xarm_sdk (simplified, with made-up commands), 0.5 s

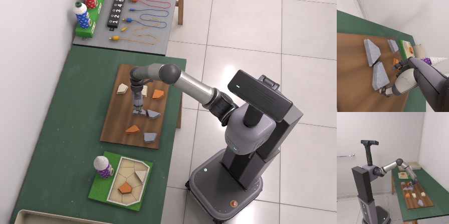R 322 -492 968, 16 -9 -98, 48 88 0, 38, tips 12 5 105, 13 73 105, 5 37 62, -8 34 55. Base. Camera 700 300 2614, -26 -37 -89, -80 60 -1
arm.set_servo_cartesian([322.2, -492.5, 968.5, 179.9, 10.4, 151.3])
arm.set_gripper_position(396)
arm.move_thumb(12.3, 4.8, 104.8)
arm.move_index(12.7, 73.2, 105.2)
arm.move_middle(5.2, 36.8, 62.1)
arm.move_ring(-8.1, 33.6, 55.4)
base.move(0.0, 0.0, 0.0)

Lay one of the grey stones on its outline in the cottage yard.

arm.set_servo_cartesian([322.1, -492.6, 959.8, 180.0, 9.7, 150.1])
arm.set_gripper_position(395)
arm.move_thumb(12.5, 4.9, 104.8)
arm.move_index(12.2, 73.3, 105.9)
arm.move_middle(5.2, 36.7, 62.2)
arm.move_ring(-8.1, 33.6, 55.5)
base.move(0.2, 0.0, 0.0)
